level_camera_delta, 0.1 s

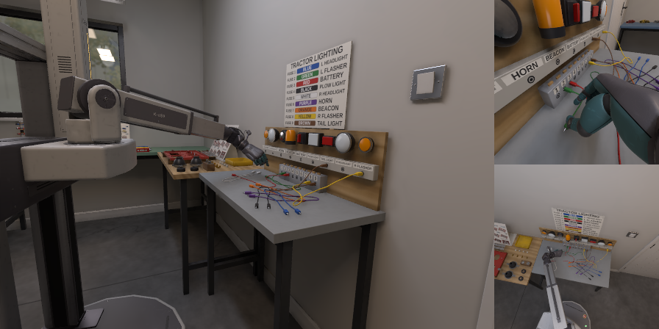R 97 213 1291, 51 77 38, 58 2 -81, 9, tips 15 27 122, 15 68 123, 7 34 84, -8 31 78, -18 33 69. Base. Camera 1074, 0 17 99, 100 -2 0

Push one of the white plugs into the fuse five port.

R472507542494490497501t500500500i500500500m499501502r500500500l500500502 B500500500
